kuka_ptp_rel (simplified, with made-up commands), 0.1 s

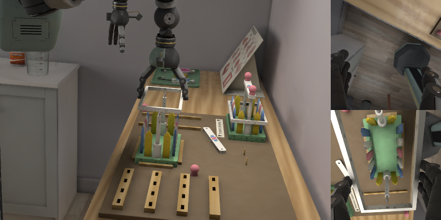R joints 112 36 -115 124 -71 8 16, 433 -158 198, 0 -1 -100, -93 36 -1, 119, tips 0 -71 145, 23 65 147, 0 66 147, -23 66 146. L joints 144 74 -145 120 -81 9 -140, 407 426 228, 0 0 -100, 0 -100 0, 126, tips 0 76 145, 23 -74 147, 0 -74 147, -23 -74 147. Torso joints 804. Base. Camera 21 -1534 631, 28 91 -32, 96 -27 7

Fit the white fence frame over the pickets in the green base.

R: PTP_REL {A1 -0.32, A2 -0.06, A3 -0.13, A4 -0.14, A5 0.14, A6 -0.34, A7 -0.09}
R: GRIP(104.6)
